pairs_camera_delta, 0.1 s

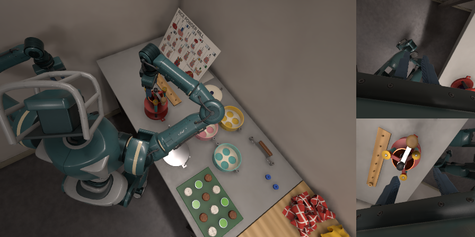R -120 -142 854, -9 42 91, -25 87 -42, 70. L -575 -185 907, -9 42 90, 84 -45 30, 25. Base. Camera 1020, 9 -43 -90

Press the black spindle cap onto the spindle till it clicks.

done
